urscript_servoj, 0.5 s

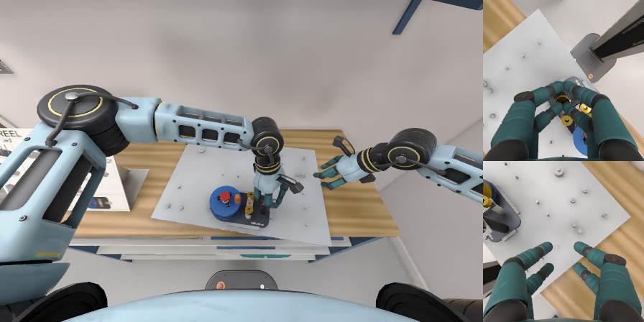R joints 90 90 -96 130 -93 59 -93, 416 -270 145, 31 30 -90, 68 -73 -1, 30, tips 19 -23 131, 19 23 131, -19 23 131, -19 -23 131. L joints 98 8 -102 99 -72 67 -140, 335 -91 136, -18 -19 -96, -70 71 0, 0, tips 18 6 131, 19 -7 130, -19 -8 130, -19 6 130. Torso joints 748. Base. Head 0 52. Camera 127 -1 582, 62 0 -78, 0 -100 0
servoj([1.5629, 1.5722, -1.6794, 2.2767, -1.6210, 1.0357, -1.6200]) # right
rq_move(187) # right
set_thumb([0.019, -0.023, 0.131]) # right
set_index([0.019, 0.023, 0.131]) # right
set_middle([-0.019, 0.023, 0.131]) # right
set_ring([-0.019, -0.023, 0.131]) # right
servoj([1.7180, 0.1471, -1.7876, 1.7357, -1.2540, 1.1733, -2.4353]) # left
rq_move(255) # left
set_thumb([0.018, 0.006, 0.131]) # left
set_index([0.019, -0.007, 0.130]) # left
set_middle([-0.019, -0.008, 0.130]) # left
set_ring([-0.019, 0.006, 0.130]) # left
set_torso([0.748])
set_base([0.000, 0.000, 0.0000])
set_head([0.0014, 0.8989])

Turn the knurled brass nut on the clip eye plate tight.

servoj([1.5661, 1.5749, -1.6763, 2.2800, -1.6177, 1.0404, -1.6197]) # right
rq_move(186) # right
set_thumb([0.019, -0.024, 0.132]) # right
set_middle([-0.019, 0.024, 0.131]) # right
servoj([1.9543, 0.1304, -1.9340, 1.9345, -1.4657, 0.9295, -0.9777]) # left
set_thumb([0.018, 0.004, 0.130]) # left
set_index([0.019, -0.003, 0.128]) # left
set_middle([-0.019, -0.005, 0.129]) # left
set_ring([-0.019, 0.002, 0.129]) # left
set_torso([0.747])
set_base([0.000, 0.000, -0.0006])
